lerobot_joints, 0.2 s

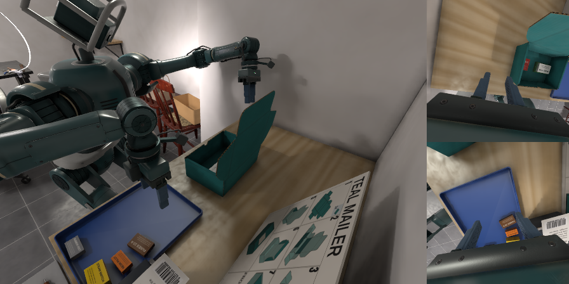R joints 116 63 -105 115 -76 93 -10, 400 -277 129, 0 0 -100, 87 -49 0, 75. L joints 99 48 -80 80 -78 90 14, 554 244 185, 16 -29 -94, -36 -91 22, 34. Torso joints 257. Base. Camera 632 -559 512, -23 79 -56, 96 29 1
{"right_j1.pos": 116.0, "right_j2.pos": 63.1, "right_j3.pos": -104.8, "right_j4.pos": 114.7, "right_j5.pos": -76.1, "right_j6.pos": 92.7, "right_j7.pos": -10.4, "right_grip.pos": 68, "left_j1.pos": 98.8, "left_j2.pos": 47.5, "left_j3.pos": -79.8, "left_j4.pos": 79.5, "left_j5.pos": -77.8, "left_j6.pos": 90.3, "left_j7.pos": 14.3, "left_grip.pos": 31, "t1.pos": 256.9, "forward.pos": 0.0, "left.pos": 0.0, "turn_left.pos": 0.0}

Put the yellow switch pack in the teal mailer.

{"right_j1.pos": 116.8, "right_j2.pos": 73.4, "right_j3.pos": -104.4, "right_j4.pos": 116.5, "right_j5.pos": -78.1, "right_j6.pos": 96.7, "right_j7.pos": -16.3, "right_grip.pos": 68, "left_j1.pos": 98.8, "left_j2.pos": 47.6, "left_j3.pos": -79.8, "left_j4.pos": 79.6, "left_j5.pos": -77.8, "left_j6.pos": 90.3, "left_j7.pos": 14.3, "left_grip.pos": 31, "t1.pos": 256.9, "forward.pos": 0.2, "left.pos": -0.1, "turn_left.pos": 0.0}
